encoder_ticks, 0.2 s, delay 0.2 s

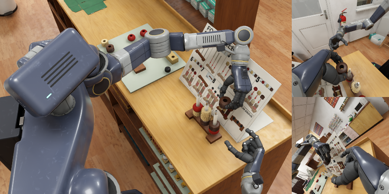R joints 28 35 -51 65 116 -58 -1, 533 29 1022, -36 93 -1, 93 36 0, 50, tips 15 3 124, 15 91 125, 6 44 75, -10 40 66, -21 39 60. L joints 32 80 -73 44 117 -100 -49, 529 174 1049, -49 -12 -87, -25 97 1, 35, tips 16 -24 124, 23 -74 125, 6 -74 125, -10 -43 56, -22 -41 51. Torso joints 630. Base. Camera 231 -490 1972, 1 63 -78, 99 -14 -10
2369,2443,1470,2793,3372,1392,2036,50,15,3,124,15,91,125,6,44,75,-10,40,66,-21,39,60,2411,2961,1216,2552,3379,913,1488,35,16,-24,124,23,-74,125,6,-74,125,-10,-43,56,-22,-41,51,630,0,0,2048

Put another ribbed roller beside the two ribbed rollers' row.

2369,2443,1470,2793,3372,1392,2036,50,15,3,124,16,91,125,6,43,75,-10,40,67,-21,39,59,2451,2942,1218,2637,3374,931,1526,20,18,-44,119,22,-64,123,6,-63,121,-10,-43,56,-21,-41,51,630,0,0,2048
